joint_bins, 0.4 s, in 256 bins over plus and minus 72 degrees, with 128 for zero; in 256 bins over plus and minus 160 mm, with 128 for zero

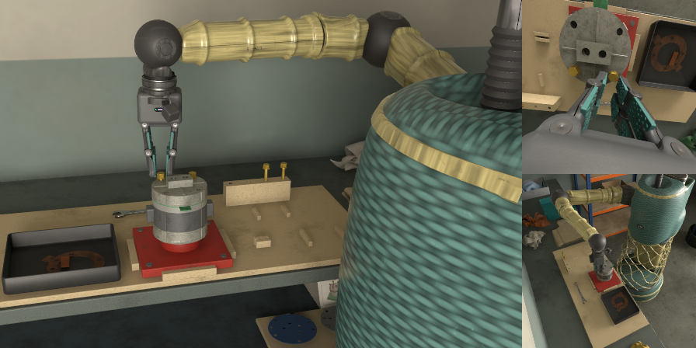R joints 103 31 87 104 101 90 -70, 699 -4 181, 1 1 -100, 59 80 1, 19. Torso joints 552. Base. Camera -247 658 642, 66 -65 -38, -69 -72 3

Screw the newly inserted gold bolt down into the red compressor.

124 125 133 126 126 131 51 43 128 128 128 128
